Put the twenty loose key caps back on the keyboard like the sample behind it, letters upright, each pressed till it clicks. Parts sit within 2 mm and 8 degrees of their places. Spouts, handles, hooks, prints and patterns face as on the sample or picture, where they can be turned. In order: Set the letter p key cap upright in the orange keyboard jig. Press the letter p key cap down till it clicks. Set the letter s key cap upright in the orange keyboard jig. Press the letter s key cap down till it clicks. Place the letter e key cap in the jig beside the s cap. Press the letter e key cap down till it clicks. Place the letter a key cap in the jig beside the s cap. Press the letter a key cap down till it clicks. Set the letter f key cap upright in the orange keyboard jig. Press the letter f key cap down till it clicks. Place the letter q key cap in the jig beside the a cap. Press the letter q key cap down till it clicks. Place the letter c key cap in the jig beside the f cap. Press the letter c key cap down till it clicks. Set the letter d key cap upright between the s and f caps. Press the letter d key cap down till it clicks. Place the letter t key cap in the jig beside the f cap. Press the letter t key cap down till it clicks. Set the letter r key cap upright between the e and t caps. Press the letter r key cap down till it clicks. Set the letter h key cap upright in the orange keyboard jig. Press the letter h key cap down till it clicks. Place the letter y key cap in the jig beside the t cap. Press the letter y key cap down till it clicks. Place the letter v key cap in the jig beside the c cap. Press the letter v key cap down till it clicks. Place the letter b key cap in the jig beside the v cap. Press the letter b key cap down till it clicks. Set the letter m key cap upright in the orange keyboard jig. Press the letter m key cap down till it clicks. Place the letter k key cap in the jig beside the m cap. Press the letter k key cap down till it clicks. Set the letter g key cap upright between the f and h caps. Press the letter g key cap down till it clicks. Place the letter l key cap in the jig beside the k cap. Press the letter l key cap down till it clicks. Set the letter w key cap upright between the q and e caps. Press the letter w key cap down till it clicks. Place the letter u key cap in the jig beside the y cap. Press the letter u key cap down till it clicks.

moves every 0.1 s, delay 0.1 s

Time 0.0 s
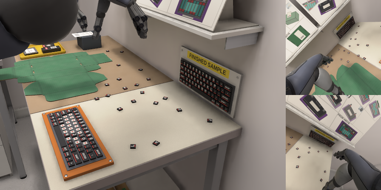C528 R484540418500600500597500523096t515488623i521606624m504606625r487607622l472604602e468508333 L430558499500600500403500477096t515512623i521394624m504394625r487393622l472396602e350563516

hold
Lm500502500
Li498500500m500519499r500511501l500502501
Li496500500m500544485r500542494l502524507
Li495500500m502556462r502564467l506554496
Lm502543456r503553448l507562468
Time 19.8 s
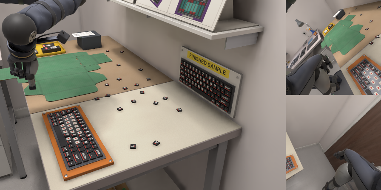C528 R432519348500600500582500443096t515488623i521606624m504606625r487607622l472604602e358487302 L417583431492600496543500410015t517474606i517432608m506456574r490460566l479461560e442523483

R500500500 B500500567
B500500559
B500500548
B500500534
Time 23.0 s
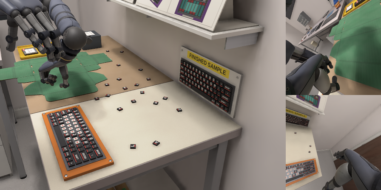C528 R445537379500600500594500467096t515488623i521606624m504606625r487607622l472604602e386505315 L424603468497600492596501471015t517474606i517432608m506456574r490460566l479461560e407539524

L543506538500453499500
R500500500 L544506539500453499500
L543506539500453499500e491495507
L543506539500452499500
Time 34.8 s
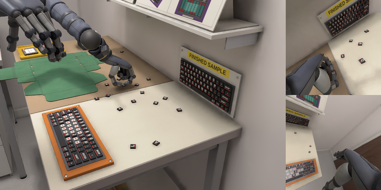C528 R445537379500600500594500467096t515488623i521606624m504606625r487607622l472604602e386505316 L480610485506599487409500458004t518467606i519441608m506456571r490460563l479461557e397536532

L472491451500537500500t500497498m500500497r500500497l500500498
L471497449500538500500
Re500500500 L470500447499539500500m500500497r500499498l500499498e506497497
L469501446499540500500e512497493
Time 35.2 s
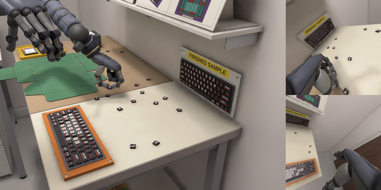C528 R445537379500600500594500467096t515488623i521606624m504606625r487607622l472604602e386505316 L469605465499599486400500508004t518468607i518442608m507456568r490460560l479461554e394535533

L469500447499540500500e517498490
L469503447500539500500m500499499r500499499l500499499e524497486
L470506448500538500500
L472510452500535500500
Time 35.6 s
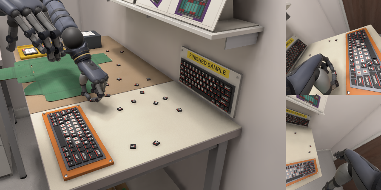C528 R445537379500600500594500467096t515488623i521606624m504606625r487607622l472604602e386505316 L455606442492599489421500561004t518468607i518441608m507456565r490459559l478460553e401534529

L478511463499527500500r500499499
L485508475499519500500
L492504488500510500500
hold
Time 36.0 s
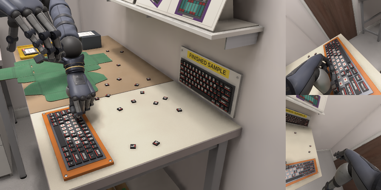C528 R445537379500600500594500467096t515488623i521606624m504606625r487607622l472604602e386505316 L446609426488599493452501588004t518468607i518441608m507455565r490458557l478459552e412534520

hold
hold
L500504500500499501500t500498498i501504498
L500507499t500499499i500501499
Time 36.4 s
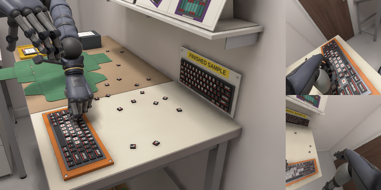C528 R445537379500600500594500467096t515488623i521606624m504606625r487607622l472604602e386505316 L445610425488599493455500589004t518468607i518441608m507455565r490458557l478459552e413534520

L500507499t500501500i500499500
L500504500t500503501i500498500
L500502500t500504500i500496500
L500500500t500508501i499491500m500501503r500500502l500500502
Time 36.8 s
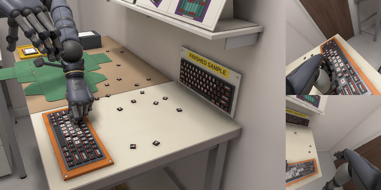C528 R445537379500600500594500467096t515488623i521606624m504606625r487607622l472604602e386505316 L445612425487599493454500589005t518468607i518441608m507455565r490458557l478459552e413535519

L500497500t499506501m500501505l500500503
L500494499500500498500t499505501m500500506r500502506l500501503
L502494494502500491500t499500499m500500506r500501505l500500503
L504496489503499484500r500500504
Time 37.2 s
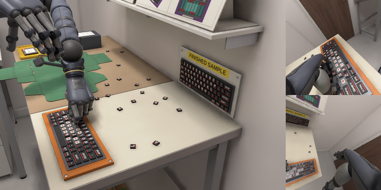C528 R445537379500600500594500467096t515488623i521606624m504606625r487607622l472604602e386505316 L445612425487599493454500589016t517475608i518433608m507456568r490458559l478459554e413535519

L504498488503499484500m500501503r500500502l500500502
L503501491502500488500r500500502
L502505496501500493500r500501502l501502503e504503495
L501508499
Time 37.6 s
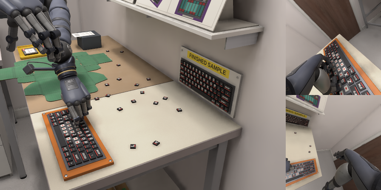C528 R445537379500600500594500467096t515488623i521606624m504606625r487607622l472604602e386505316 L448610421508600498454506589015t517475607i518432608m507457574r490459564l478460557e415537517

L500509500l501500501
L500512500i500500499l501500500
L501511500t501500501
hold
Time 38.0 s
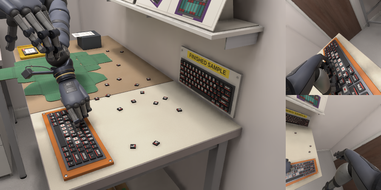C528 R444537379500600500594500467096t515488623i521606624m504606625r487607622l472604602e386505316 L448612421511599498454507588014t516474604i518432608m507457574r490460566l479461559e416537516

hold
Lt502502503
hold
L501505500t503502504
L501499500
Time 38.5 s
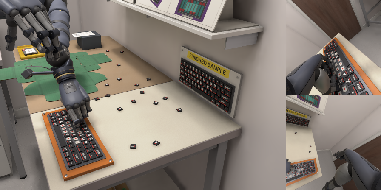C528 R444537379500600500594500467096t515488623i521606624m504606625r487607622l472604602e386505316 L448612421511599498454507588014t516473604i518432607m507457574r490460566l479461559e416537516

L501492500t503503505
L502487500
L507485505502498503500t500500501
L514488512504496506500t499499498
